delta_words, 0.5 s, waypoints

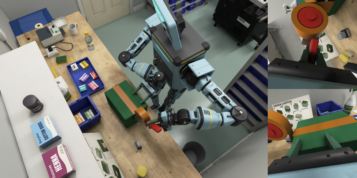R 2 1190 592, -74 41 -54, -59 0 81, 80. L 71 1111 366, -91 41 -9, 39 76 -53, 22. Base. Camera 1398, -2 87 49, 100 2 0

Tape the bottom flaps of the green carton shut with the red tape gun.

R left 3 down 16 tipaway 2 tipright 2 L left 19 up 31 away 23 tipnear 10 tipright 7 close 22 B500500500
